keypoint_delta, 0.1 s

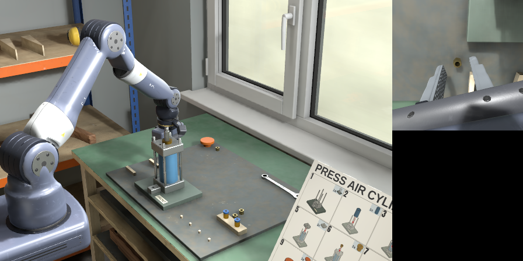R -106 777 1531, -1 100 0, -62 -1 -78, 40. Base. Camera 826, -1 40 92, 100 2 0

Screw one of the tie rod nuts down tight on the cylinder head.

R500505500496500496503500503 B500500500
